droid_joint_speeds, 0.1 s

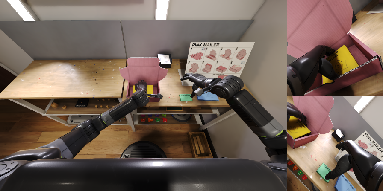R joints 14 56 -14 126 44 -62 22, 448 -268 131, 22 6 -97, 92 31 23, 96, tips 15 -14 122, 21 108 123, 4 108 125, -13 109 121, -28 107 101. L joints 32 12 -58 103 -14 -80 59, 490 -4 34, 29 -1 -96, -96 1 -29, 96, tips 16 15 122, 21 -105 124, 4 -104 125, -12 -104 122, -27 -98 106. Torso joints 307. Base. Head 0 54. Camera 78 -2 587, 56 0 -83, 0 -100 0

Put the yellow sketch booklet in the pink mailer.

[-0.37, 0.19, 0.40, -0.05, -0.22, -0.15, 0.47, 0.00, 0.000, 0.000, 0.000, 0.000, 0.000, 0.000, 0.000, 0.000, 0.000, 0.000, 0.000, 0.000, 0.000, 0.000, 0.000, 0.00, 0.00, 0.01, 0.03, 0.01, -0.03, -0.01, 0.00, 0.000, 0.000, 0.000, 0.000, -0.010, -0.001, 0.000, -0.012, -0.001, 0.000, 0.000, 0.000, 0.000, -0.010, -0.008, 0.000, 0.000, 0.000, 0.00, 0.00, 0.00]
